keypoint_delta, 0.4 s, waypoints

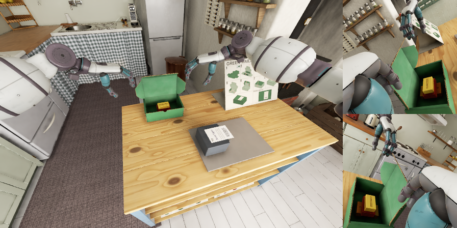R 139 357 626, -30 95 1, -93 -30 19, 82, tips 22 7 153, 30 109 155, 5 110 154. L -240 359 536, 24 96 13, -76 27 -59, 76, tips 21 -10 153, 30 -106 155, 6 -106 154. Base. Head -13 45. Camera 574, 0 71 70, 100 0 0

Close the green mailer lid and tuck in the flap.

R452471566468494477507497523t500509500i499494500m500496500 L514471582531499486491495523t500500500i500500500m500500500 B500500500
